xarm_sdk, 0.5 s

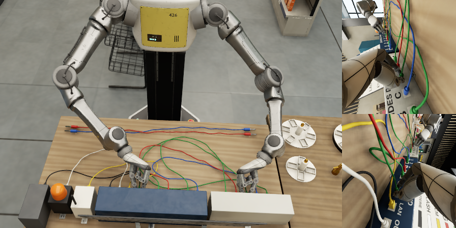R 777 -68 50, 83 -1 -56, 1 100 0, 1, tips 16 38 135, 18 60 136, 7 48 67, -12 47 60. L 779 368 51, 83 0 -56, 1 100 0, 0, tips 17 -38 133, 18 -61 134, 7 -49 68, -11 -46 60. Base. Camera 1385 49 1246, -65 0 -76, -3 100 3
right.set_servo_cartesian([776.9, -68.4, 50.4, 179.8, 55.9, 179.4])
right.set_gripper_position(5)
right.move_thumb(16.4, 37.6, 134.9)
right.move_index(17.8, 60.5, 136.3)
right.move_middle(7.3, 48.5, 67.4)
right.move_ring(-11.6, 47.0, 60.1)
left.set_servo_cartesian([778.9, 368.4, 50.9, 179.7, 56.1, 179.4])
left.set_gripper_position(3)
left.move_thumb(16.6, -38.1, 133.3)
left.move_index(17.9, -60.8, 133.9)
left.move_middle(6.9, -48.6, 67.6)
left.move_ring(-11.1, -46.3, 60.2)
base.move(0.0, 0.0, 0.0)

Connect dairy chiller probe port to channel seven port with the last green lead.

right.set_servo_cartesian([777.4, -68.7, 47.9, 180.0, 56.1, 179.5])
right.set_gripper_position(18)
right.move_thumb(16.3, 36.4, 134.9)
right.move_index(17.8, 61.5, 136.3)
right.move_middle(7.2, 48.5, 67.8)
right.move_ring(-11.1, 46.2, 60.5)
left.set_servo_cartesian([780.5, 368.2, 49.0, 180.0, 56.4, 179.6])
left.set_gripper_position(15)
left.move_thumb(16.5, -37.7, 132.5)
left.move_index(17.6, -62.1, 133.9)
left.move_middle(6.9, -47.9, 68.3)
left.move_ring(-11.0, -45.5, 60.8)
base.move(0.9, 0.1, 0.0)
